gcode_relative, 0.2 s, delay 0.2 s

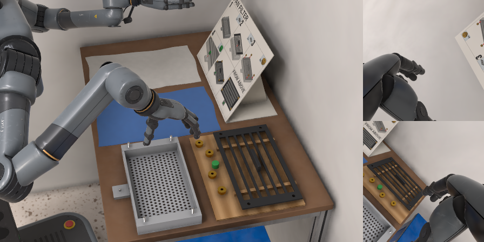R 357 -490 351, 0 0 -100, 100 0 0, 96, tips 17 -13 122, 29 106 123, 6 107 125, -18 107 121. L 652 65 386, 99 14 -10, -16 97 -20, 96, tips 17 13 122, 29 -106 123, 6 -107 125, -18 -107 121. Base. Camera -52 -1447 1307, 32 68 -66, 90 -43 -1

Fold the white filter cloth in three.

T2 G91 G1 X-41.7 Y28.1 Z-68.1 A-10.0 B18.4 C7.5 S96.0
